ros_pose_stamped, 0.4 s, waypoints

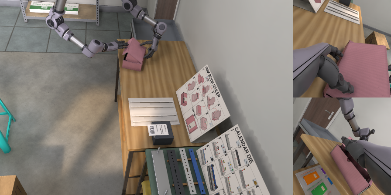R 282 -77 864, 24 39 -89, 44 78 45, 29, tips 56 104 74, 30 143 97, 5 152 105, -20 146 96, -44 123 85. L 462 20 891, -71 -33 -63, -67 60 44, 89, tips 15 5 124, 25 -100 125, 5 -98 125, -11 -40 67, -27 -38 60. Base. Camera 940 -1434 2039, -17 66 -73, 91 39 14
right_pose: {position: {x: 0.2820, y: -0.0773, z: 0.8635}, orientation: {x: 0.249, y: 0.940, z: 0.223, w: 0.067}}
right_gripper: {position: 0.0289}
right_thumb: {thumb_x: 0.0559, thumb_y: 0.1036, thumb_z: 0.0744}
right_index: {index_x: 0.0303, index_y: 0.1435, index_z: 0.0972}
right_middle: {middle_x: 0.0050, middle_y: 0.1516, middle_z: 0.1046}
right_ring: {ring_x: -0.0202, ring_y: 0.1457, ring_z: 0.0961}
right_little: {little_x: -0.0444, little_y: 0.1226, little_z: 0.0846}
left_pose: {position: {x: 0.4622, y: 0.0204, z: 0.8907}, orientation: {x: 0.446, y: -0.783, z: -0.032, w: 0.432}}
left_gripper: {position: 0.0889}
left_thumb: {thumb_x: 0.0149, thumb_y: 0.0047, thumb_z: 0.1242}
left_index: {index_x: 0.0254, index_y: -0.1005, index_z: 0.1248}
left_middle: {middle_x: 0.0050, middle_y: -0.0979, middle_z: 0.1253}
left_ring: {ring_x: -0.0113, ring_y: -0.0399, ring_z: 0.0666}
left_little: {little_x: -0.0271, little_y: -0.0379, little_z: 0.0596}
base: {forward: 0.0000, left: 0.0000, turn_left: 0.000}

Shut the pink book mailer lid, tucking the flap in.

right_pose: {position: {x: 0.2821, y: -0.0779, z: 0.8461}, orientation: {x: 0.254, y: 0.941, z: 0.216, w: 0.060}}
right_gripper: {position: 0.0290}
right_thumb: {thumb_x: 0.0558, thumb_y: 0.1037, thumb_z: 0.0744}
right_index: {index_x: 0.0301, index_y: 0.1428, index_z: 0.0969}
right_middle: {middle_x: 0.0050, middle_y: 0.1550, middle_z: 0.1003}
right_ring: {ring_x: -0.0202, ring_y: 0.1417, ring_z: 0.1001}
right_little: {little_x: -0.0445, little_y: 0.1220, little_z: 0.0853}
left_pose: {position: {x: 0.4566, y: 0.0211, z: 0.8844}, orientation: {x: 0.466, y: -0.771, z: -0.026, w: 0.433}}
left_gripper: {position: 0.0860}
left_index: {index_x: 0.0244, index_y: -0.0942, index_z: 0.1258}
left_middle: {middle_x: 0.0050, middle_y: -0.0979, middle_z: 0.1246}
left_ring: {ring_x: -0.0113, ring_y: -0.0392, ring_z: 0.0660}
left_little: {little_x: -0.0269, little_y: -0.0380, little_z: 0.0596}
